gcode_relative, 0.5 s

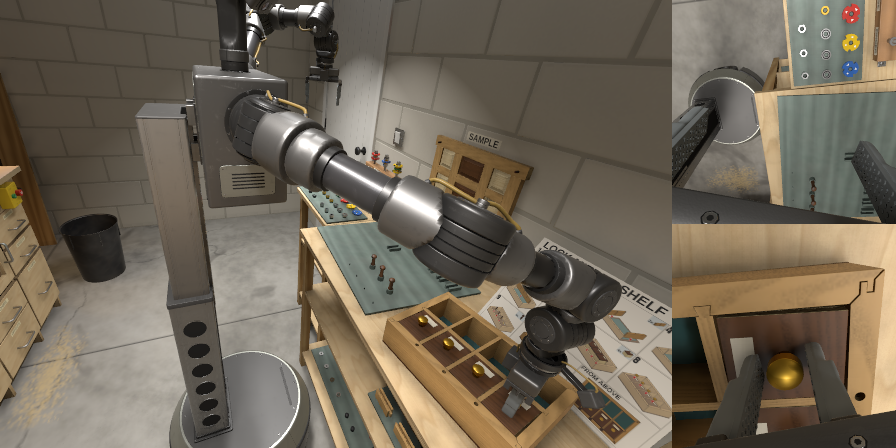R 471 -645 955, 0 0 -100, -95 -31 0, 33. L 423 402 1372, 0 0 -100, 94 -33 0, 110. Base. Camera -40 -836 1519, 37 80 -47, 92 -38 8

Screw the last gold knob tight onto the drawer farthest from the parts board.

T1 G91 G1 X-0.2 Y0.7 Z0.1 A0.0 B0.0 C0.2 S20.9
